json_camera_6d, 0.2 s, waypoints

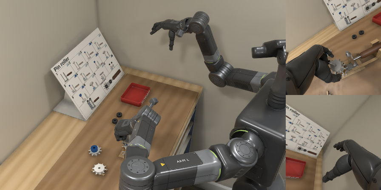R 88 -255 1509, -31 55 78, -72 -67 19, 96, tips 15 -12 123, 21 106 124, 4 106 125, -13 107 122, -28 104 102. L -62 174 1331, 5 67 74, 92 26 -30, 42, tips 15 -8 124, 15 -86 126, 7 -44 74, -10 -40 66, -22 -39 60. Base. Camera 1100, 1 -77 -64
{"right": {"position": [0.088, -0.255, 1.509], "rotation": [-0.621, 0.501, -0.603, -0.720, -0.668, 0.188], "gripper": 0.096, "thumb": [0.015, -0.012, 0.123], "index": [0.021, 0.106, 0.124], "middle": [0.004, 0.106, 0.125], "ring": [-0.013, 0.107, 0.122], "little": [-0.028, 0.104, 0.102]}, "left": {"position": [-0.062, 0.174, 1.331], "rotation": [0.397, -0.693, 0.601, 0.916, 0.262, -0.304], "gripper": 0.042, "thumb": [0.015, -0.008, 0.124], "index": [0.015, -0.086, 0.126], "middle": [0.007, -0.044, 0.074], "ring": [-0.010, -0.040, 0.066], "little": [-0.022, -0.039, 0.060]}, "base": [0.000, 0.000, 0.000]}

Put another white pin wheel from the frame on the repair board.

{"right": {"position": [0.088, -0.255, 1.508], "rotation": [-0.621, 0.501, -0.602, -0.720, -0.668, 0.187], "gripper": 0.096, "thumb": [0.015, -0.012, 0.123], "index": [0.021, 0.106, 0.124], "middle": [0.004, 0.106, 0.125], "ring": [-0.013, 0.107, 0.122], "little": [-0.028, 0.104, 0.102]}, "left": {"position": [-0.061, 0.177, 1.334], "rotation": [0.397, -0.694, 0.601, 0.916, 0.262, -0.303], "gripper": 0.042, "thumb": [0.015, -0.008, 0.124], "index": [0.015, -0.086, 0.126], "middle": [0.007, -0.044, 0.074], "ring": [-0.010, -0.041, 0.065], "little": [-0.021, -0.039, 0.059]}, "base": [0.000, 0.000, 0.000]}
